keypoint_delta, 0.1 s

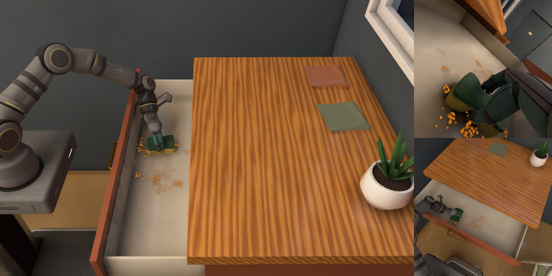R -162 898 870, 17 96 -22, 13 -24 -96, 36, tips 13 15 104, 18 64 106, 4 64 106. Camera 916, 0 71 71, 100 0 0

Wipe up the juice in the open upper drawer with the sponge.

R500501502501497488498504516t500504500i500495499m500495499
